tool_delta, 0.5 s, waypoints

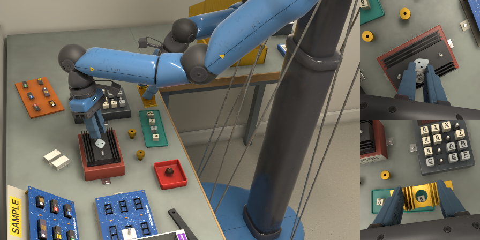R -48 783 1134, -48 87 -14, -29 0 96, 58. L -168 791 924, 25 96 -10, -36 0 -93, 18. Base. Camera 895, 5 62 78, 100 -8 0

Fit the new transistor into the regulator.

R500500499500500501483 L508500508500499501483 B500500500
